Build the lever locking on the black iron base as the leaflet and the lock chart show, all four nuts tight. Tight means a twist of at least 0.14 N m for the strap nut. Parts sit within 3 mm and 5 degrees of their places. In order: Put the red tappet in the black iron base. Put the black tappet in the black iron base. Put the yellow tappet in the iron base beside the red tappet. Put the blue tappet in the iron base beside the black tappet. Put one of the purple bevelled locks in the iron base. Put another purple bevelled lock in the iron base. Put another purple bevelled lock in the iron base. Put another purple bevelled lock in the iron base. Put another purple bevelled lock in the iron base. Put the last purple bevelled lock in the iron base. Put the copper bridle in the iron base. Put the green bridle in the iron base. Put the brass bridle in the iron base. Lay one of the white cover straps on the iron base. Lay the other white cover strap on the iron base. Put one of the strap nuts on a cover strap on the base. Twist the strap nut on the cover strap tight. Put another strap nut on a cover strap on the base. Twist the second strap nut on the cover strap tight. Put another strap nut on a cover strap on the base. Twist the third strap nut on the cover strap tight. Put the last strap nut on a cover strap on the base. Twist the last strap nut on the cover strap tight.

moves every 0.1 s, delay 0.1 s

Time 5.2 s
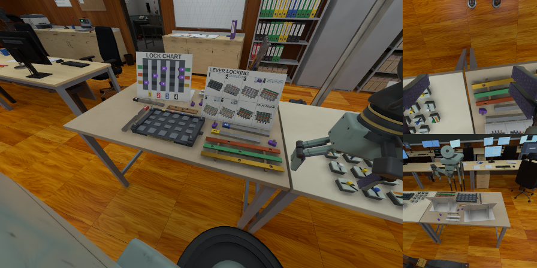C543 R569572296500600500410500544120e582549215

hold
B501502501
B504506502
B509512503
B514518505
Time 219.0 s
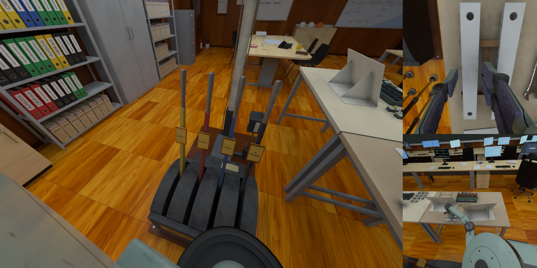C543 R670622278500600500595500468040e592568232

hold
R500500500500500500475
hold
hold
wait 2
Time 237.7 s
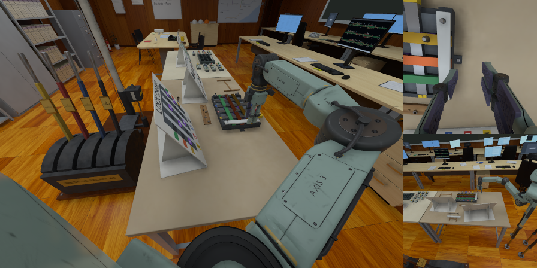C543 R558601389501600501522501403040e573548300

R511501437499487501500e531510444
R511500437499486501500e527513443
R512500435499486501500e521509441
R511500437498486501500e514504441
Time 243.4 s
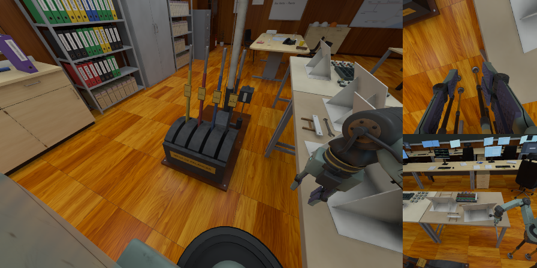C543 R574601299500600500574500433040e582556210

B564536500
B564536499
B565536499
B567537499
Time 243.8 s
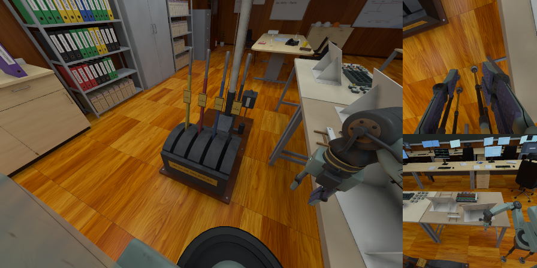C543 R574601299500600500574500433040e582556210

B566537499
B566537499
B565536500
B565536500
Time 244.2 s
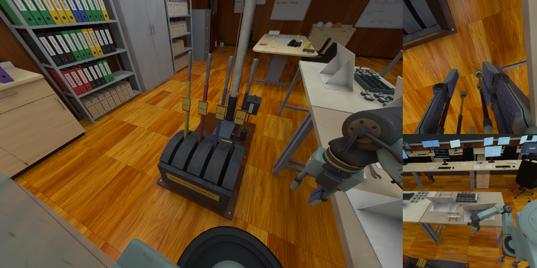C543 R574601299500600500574500433040e582556210

B563536499
B562535499
B558533499
B556531500
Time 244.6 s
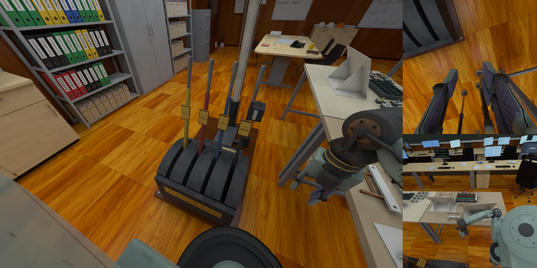C543 R574601298500600500574500433040e582556210

B552529500
B550528500
B546526499
B543524499
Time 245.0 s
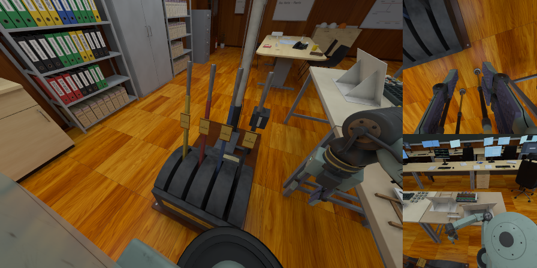C543 R574601298500600500574500433040e582556210

B538521499
B534519500
B528516500
B524514500
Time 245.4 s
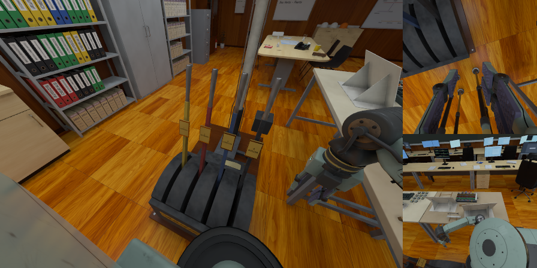C543 R574601298500600500574500433040e582556210

B519511500
B514508500
B509505500
hold
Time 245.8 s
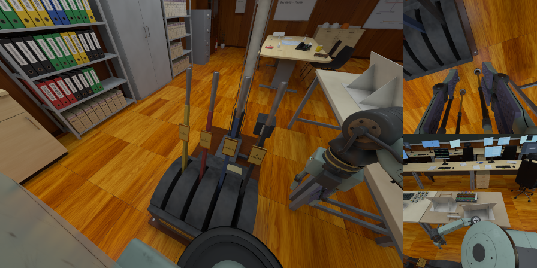C543 R574601299500600500574500433040e582556210

hold
hold
R512501498500499500500
R525502496
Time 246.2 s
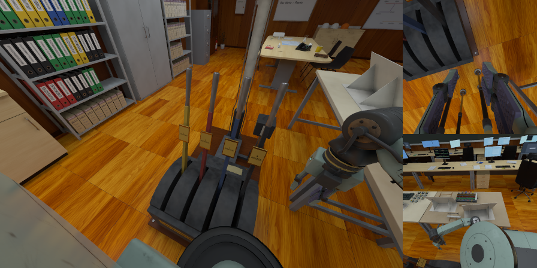C543 R574601299500600500574500433040e582556210

R540504492500498500500e493495490
R551505490500496500500e493494491
R557505489500495500500
R559506490500495500500
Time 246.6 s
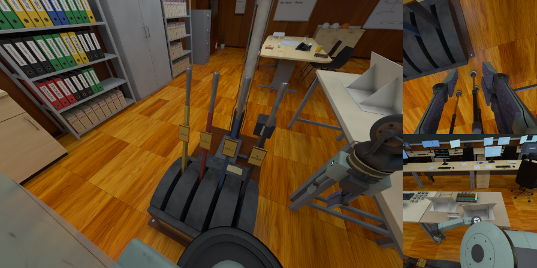C543 R589602296500600500576500435040e580556207

R560506489500495499500
R560506489500495498500
R560506489500494499500
R559506490500494499500
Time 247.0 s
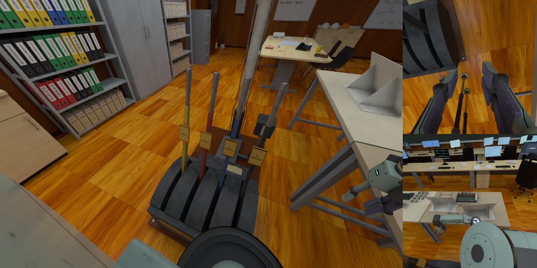C543 R614604291499600500581500441040e582560208

R560506489500494499500
R559506489500494498500
R560507485500494498500
R557508482500495499500
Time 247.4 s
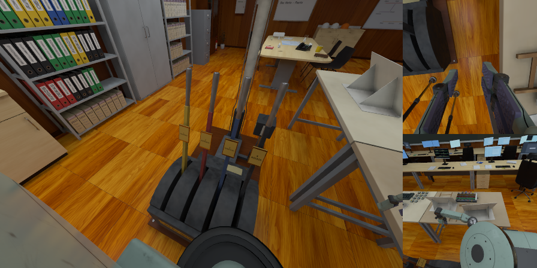C543 R639607286499600500586501448040e586563215

R554509474500495499500
R549509468500495498500
R544510462500496498500
R538510462500496499500
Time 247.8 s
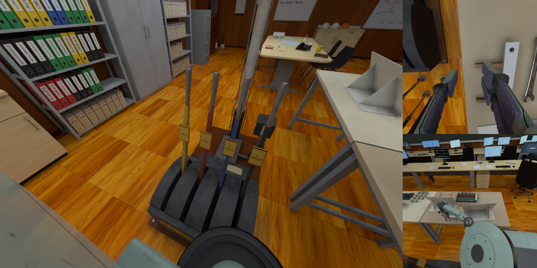C543 R662610275499600500589501455040e590565224

R528508468
R519506479
R510503489
hold
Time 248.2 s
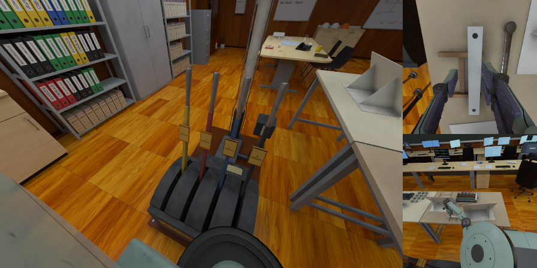C543 R674614262499600500591501458040e591567229

R501500500
hold
hold
hold
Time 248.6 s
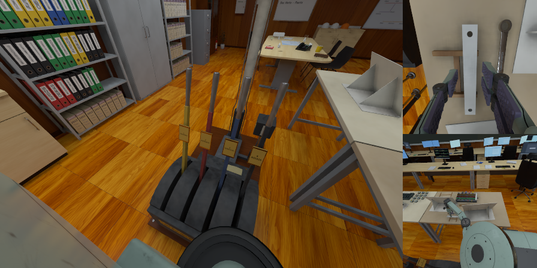C543 R675614261500600500591500458040e592567230

hold
R500499500
R500499501
hold
hold
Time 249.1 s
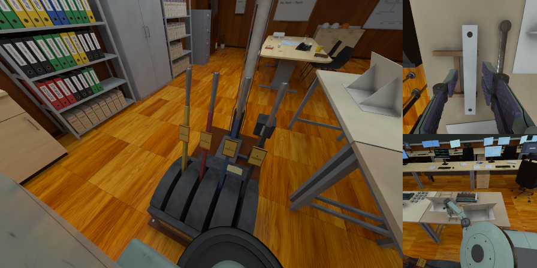C543 R675614262500600500591500458040e592567230

hold
R501509500
R501517500
R500519500500499500500
R500515500
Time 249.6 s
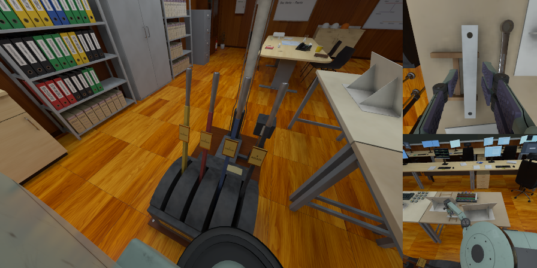C543 R675617262500600500591500458040e592569230

R500509500
hold
hold
hold
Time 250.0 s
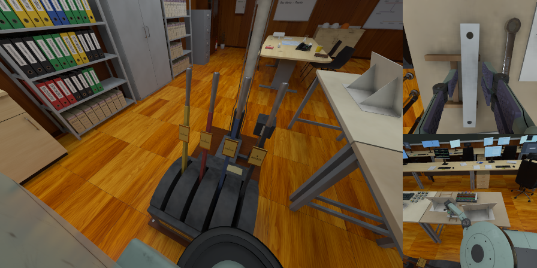C543 R675621262500600500591500459040e592571229

R500500500500500500475
hold
hold
hold
hold
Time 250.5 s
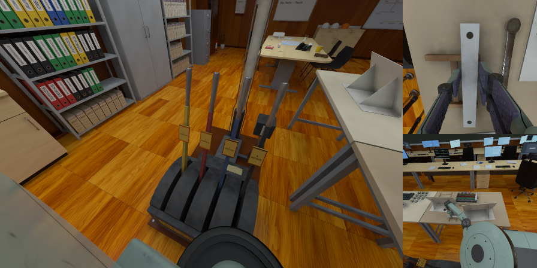C543 R675621262500600500591500459026e592571229

hold
hold
hold
hold
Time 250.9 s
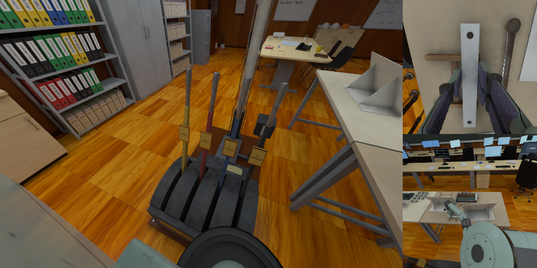C543 R675621262500600500591500459026e592571229

hold
hold
hold
R499490501
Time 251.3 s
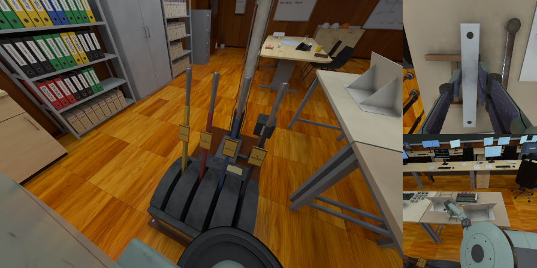C543 R675621262500600500591500459025e592571229

R496480504
R486469514
R474465526
R463471537
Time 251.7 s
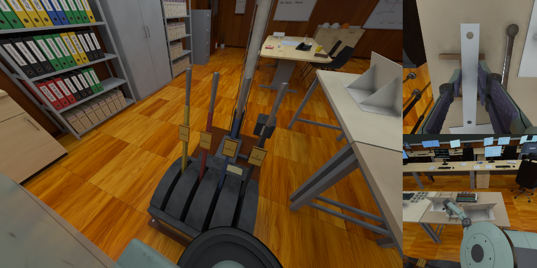C543 R671613266500600500591500459025e591567228

R456481541
R450487540500497501500
R446489534500494501500
R440492525500491501500e490488480
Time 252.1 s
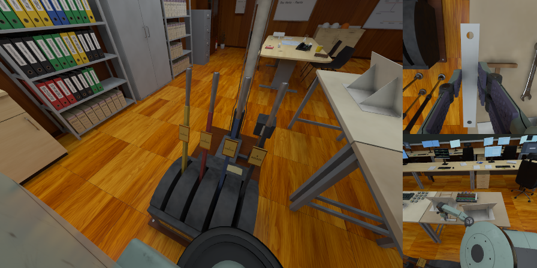C543 R652605282501600500592499461025e588562221

R438494517500490501500e487486477
R435496513500488501500e487490477
R434497512500487502500e489495480
R435497512500487502500
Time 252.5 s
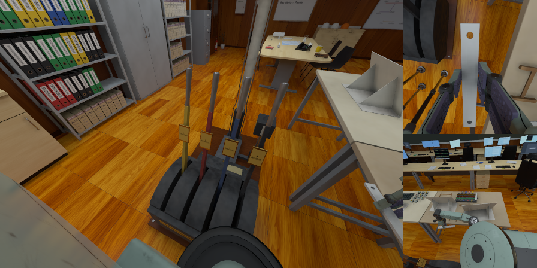C543 R626603289502600500597498476025e583558212

R435497512500487502500
R435496512500487501500
R436496512500488501500
R435497512500489501500
